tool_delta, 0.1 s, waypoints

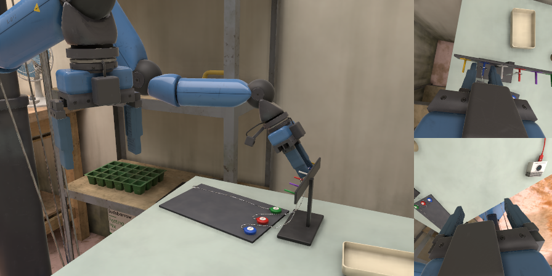R -158 175 525, 0 100 0, -79 0 -61, 94. L 246 344 878, 51 82 -26, -46 0 -89, 30. Camera 478, 0 28 96, 100 1 0

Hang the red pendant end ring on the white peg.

R500500500 L499500500500499501470
